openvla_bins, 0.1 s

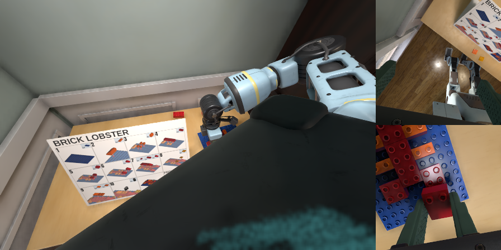R 114 79 612, 16 67 72, 17 70 -69, 30. L -433 15 -39, 0 59 81, 82 -47 34, 110. Base. Head -35 54. Camera 611, 0 -59 -81

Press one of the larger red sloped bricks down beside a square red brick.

127 134 128 127 125 123 1 128 128 128 128 128 128 255 128 128 128 128 128
